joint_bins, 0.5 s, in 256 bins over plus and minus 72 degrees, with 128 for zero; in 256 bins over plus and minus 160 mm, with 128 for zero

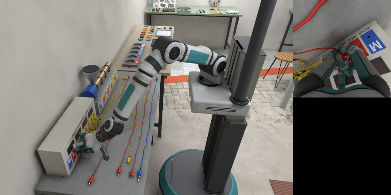R joints -41 59 83 94 -27 -62, 685 395 52, 69 -1 -72, 72 0 69, 38, tips 0 28 100, 7 -9 145, 16 22 107, -17 21 107, -11 -12 147. Torso joints 736. Base. Camera 290 1095 872, 9 -82 -56, -99 -11 0

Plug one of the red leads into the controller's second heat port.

125 124 137 120 126 140 62 128 128 128 135 119 137 128 128 128 128 128 128 128 128 128 128 129 128 128
